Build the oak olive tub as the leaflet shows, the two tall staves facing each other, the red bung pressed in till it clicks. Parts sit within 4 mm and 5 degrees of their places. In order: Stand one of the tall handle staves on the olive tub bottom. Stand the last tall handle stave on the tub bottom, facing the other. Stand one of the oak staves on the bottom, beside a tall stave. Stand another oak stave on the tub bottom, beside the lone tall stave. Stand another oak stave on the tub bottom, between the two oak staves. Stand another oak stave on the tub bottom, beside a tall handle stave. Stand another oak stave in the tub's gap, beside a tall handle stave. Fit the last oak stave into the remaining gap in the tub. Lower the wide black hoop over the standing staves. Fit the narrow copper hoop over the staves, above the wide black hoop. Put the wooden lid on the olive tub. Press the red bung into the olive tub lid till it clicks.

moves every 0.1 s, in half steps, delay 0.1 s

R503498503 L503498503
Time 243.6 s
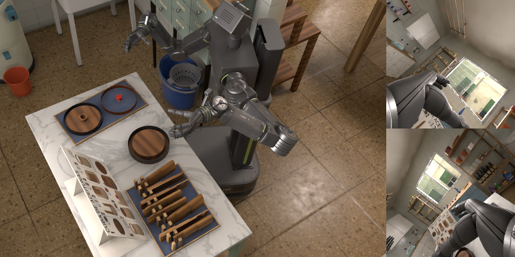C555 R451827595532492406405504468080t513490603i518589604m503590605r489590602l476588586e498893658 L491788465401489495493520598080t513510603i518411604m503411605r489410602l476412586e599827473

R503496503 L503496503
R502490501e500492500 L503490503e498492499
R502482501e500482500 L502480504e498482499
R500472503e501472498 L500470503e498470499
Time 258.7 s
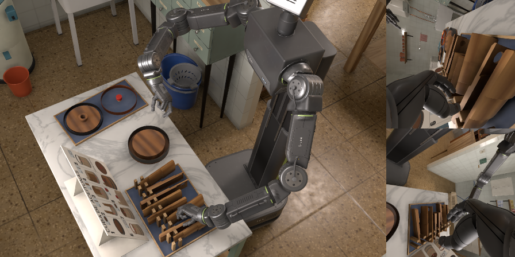C555 R479826503471586457590509458038t513514605i520564605m505565605r492534555l482533550e496792597 L505883413449582475553507415021t513478605i520444605m505444605r492466555l482468550e599812426

L503512501
L501512502
L501512502499502498500
L501510502
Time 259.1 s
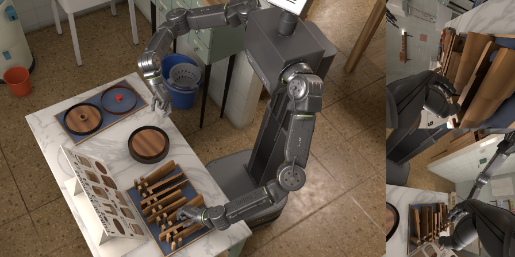C555 R479826503471586457590509458038t513514605i520564605m505565605r492534555l482533550e496792597 L505886412449582475553507415021t513478605i520444605m505444605r492466555l482468550e597814428

L501512502
L501512504
L501512504
L501512504
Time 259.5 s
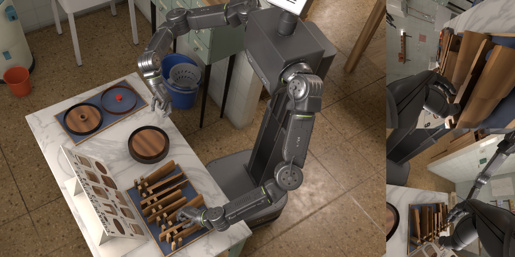C555 R479826503471586457590509458038t513514605i520564605m505565605r492534555l482533550e496792597 L505888413450583475552506415021t513478605i520444605m505444605r492466555l482468550e596815429

L501510504
L501510504
L501510504
L501512504
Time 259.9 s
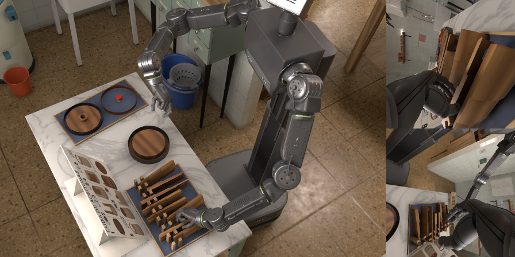C555 R479826503471586457590509458038t513514605i520564605m505565605r492534555l482533550e496792597 L505890413450583475552506415021t513478605i520444605m505444605r492466555l482468550e595816430

L501512504
L499512506
L499510506
L499510503
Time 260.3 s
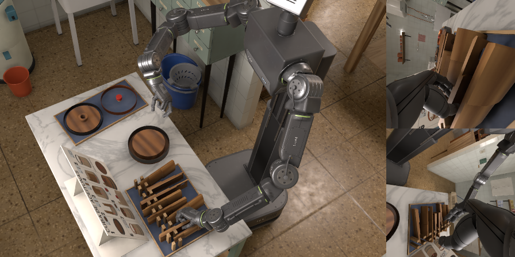C555 R479826503471586457590509458038t513514605i520564605m505565605r492534555l482533550e496792597 L505893413450583475552506415021t513478605i520444605m505444605r492466555l482468550e593817432

hold
hold
L502500503
L502498503
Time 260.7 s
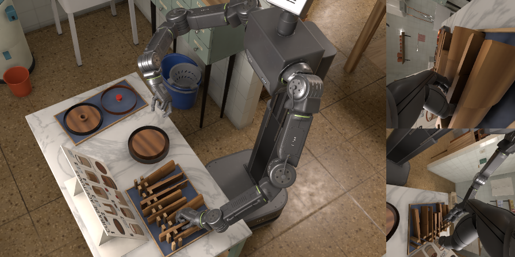C555 R479826503471586457590509458038t513514605i520564605m505565605r492534555l482533550e496792597 L504894414450583475552506415021t513478605i520444605m505444605r492466555l482468550e591818433

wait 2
Lt500499500m500501500
Lt500494500i500505500m500505500
R502496503 L501496502
Lt500495500i500505500m500505500
Lt500495500i500505500m500505500
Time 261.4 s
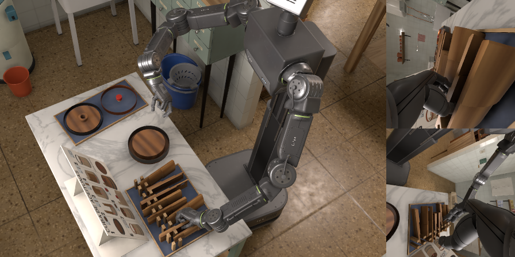C555 R479826503471586457590509458038t513514605i520564605m505565605r492534555l482533550e496792598 L504894414450583475552506415012t513473605i520448605m505448605r492466555l482468550e592818433

Lt500495500i500505500m500505500
Lt500498500i500505500m500505500
Lt501489496i499505498m500505497
Lt504469485i497514494m499513492r500500498l501499498
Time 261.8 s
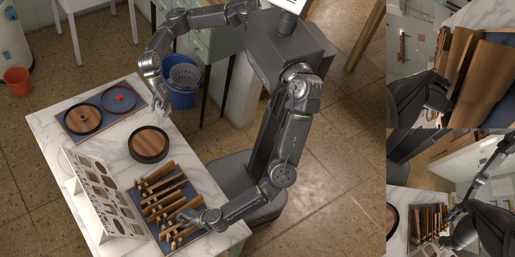C555 R479826503471586457590509458038t513514605i520564605m505565605r492534555l482533550e496792598 L504894414450583475552506415007t513472605i521452606m506452606r492466555l482468550e592818433

Lt507455469i495521488m498520486
R503498501 L501494502t508454464i495524486m497523484r500500497
R510496493499500503500 L502484503t508454464i494525485m497524484l500500498
R519494482497500507500 L502466503r500500498l500500498
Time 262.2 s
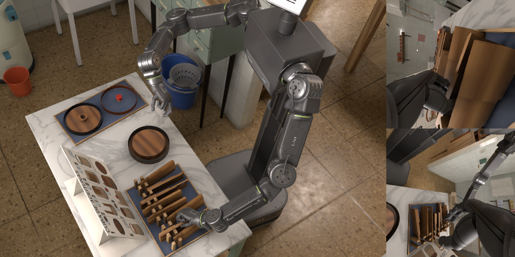C555 R479826503471586457590509458038t513514605i520564605m505565605r492534555l482533550e496792598 L504894414450583475552506415004t513469604i520452605m506452605r492466554l483467548e592818433

R536490464495498513500 L501434502i495526485r500500498
R550484446494498519500 L501402504500498500500r500500498l500500498e544448448
R559478438491498523500 L495380521508496494500
R560478435491498523500 L485380542518494488500r500500498l500499498
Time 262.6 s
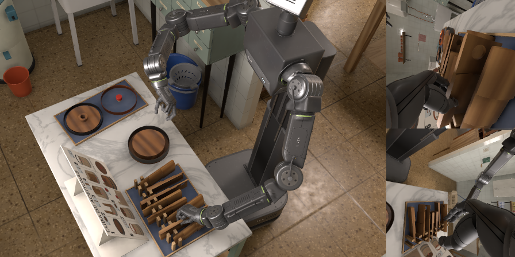C555 R484825497466582455590514458038t513514605i520564605m505565605r492534555l482533550e496792595 L504884414450583475552506415003t513469604i520452605m505452605r492466551l482467546e598813427

R547482448491498518500 L468404570532492476500
R532488466495498513500 L452432593542488466500
R516494484 L441450608548486460500r500499498l500499498
R508496497 L440456614549486459500
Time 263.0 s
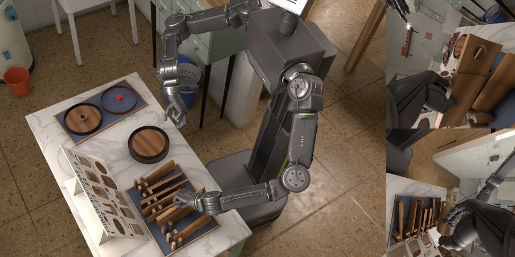C555 R492821486457576451588523458038t513514605i520564605m505565605r492534555l482533550e495792588 L500867424462592487558513419003t513468604i520452605m505452605r492466549l482466544e596804421

Re497494499 L441458613551484458500e409496523
L444458613551484458500e408496532
L443458612549484459500r500499499e406498540
L443460612549486459500e408502550
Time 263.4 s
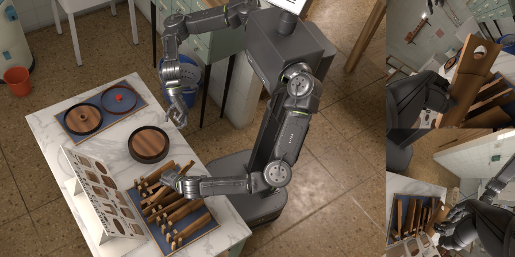C555 R493821485456575451588524459038t513514605i520564605m505565605r492534555l482533550e495791588 L489861445487598514569519431003t513468604i520452605m505452605r492466548l482465543e581803424

L446464605549486462500e413504554
L452468596544486465500
L464474575532488473500
L477482552522492483500
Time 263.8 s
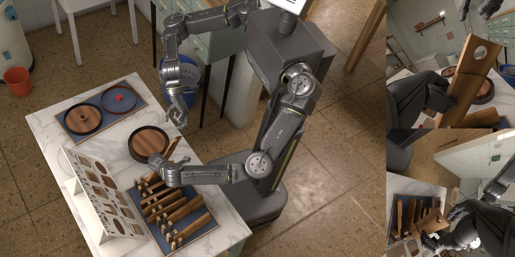C555 R493821486456575451588524459038t513514605i520564605m505565605r492534555l482533550e494791588 L479854466509589545581520445003t513468604i520452605m505452605r492465547l482465543e564804435

L490490528512496492500
hold
hold
L503498501
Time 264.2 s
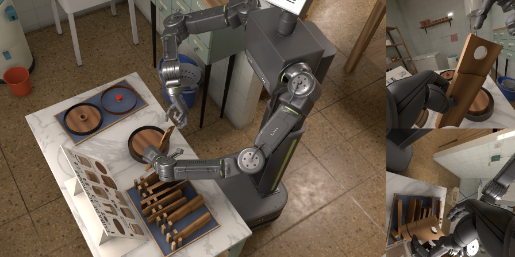C555 R493821486456575451588524459038t513514605i520564605m505565605r492534555l482533550e495791588 L477852471513584552583519448003t513468604i520452605m505452605r492465547l482465543e562804437

hold
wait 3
L504498499
hold
hold
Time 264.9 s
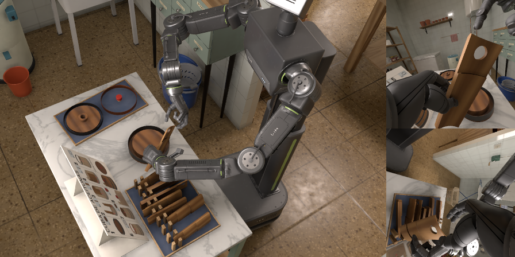C555 R493821486456575451588524459038t513514605i520564605m505565605r492534555l482533550e495791588 L477852471513585552583519448003t513468604i520452605m505452605r492465547l482465543e562804437

hold
R496508498496502498500t500504500i500497500m500497500
R488518493493506497500t500506500i500495500m500495500
R479532487489508495500i500495500m500495500
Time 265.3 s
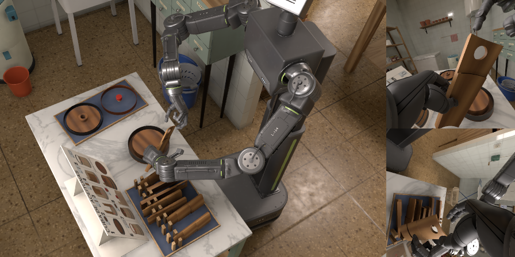C555 R492822485456575450588523458035t513515605i520563605m505563605r492534555l482533550e495792588 L477852471513584552583519448003t513468604i520452605m505452605r492465547l482465543e562804437

R475540481489508495500t500505500i500495500m500495500
R475542478492506496500t500505500i500495500m500495500
R478538479i500495500m500495500
R485528481t500505500i500494500m500495500
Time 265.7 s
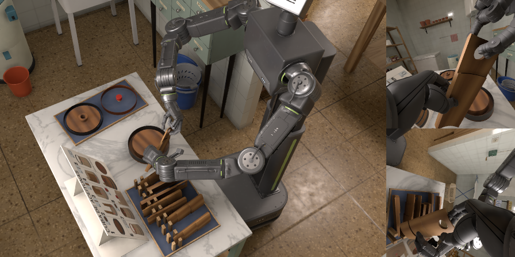C555 R488829482457574448586518453022t513522605i520557605m505557605r492534555l482533550e496796586 L477852471513585552583519448003t513468604i520452605m505452605r492465547l482465543e562804437

R491520487t500505500i500494500m500495500
Rt500505500i500494500m500495500
Rt500505500i500494500m500495500
Rt500505500i500494500m500495500
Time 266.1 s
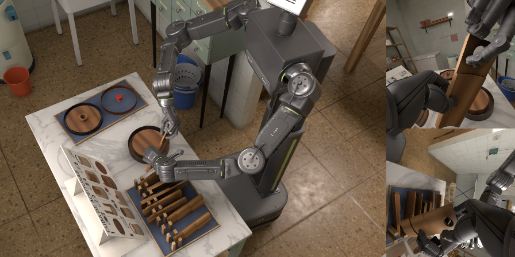C555 R486832479456573448586518453010t513527605i520550606m505551605r492534554l482533550e497798584 L477852471513585552583519448003t512468604i520452605m505452605r492465547l482465543e562804437

Rt500505500i500494500m500495500 L502494503
Rt499505500i500499500m500495500
Rt499506500i499499499m500499500
Rt501511496i498492497m500495497
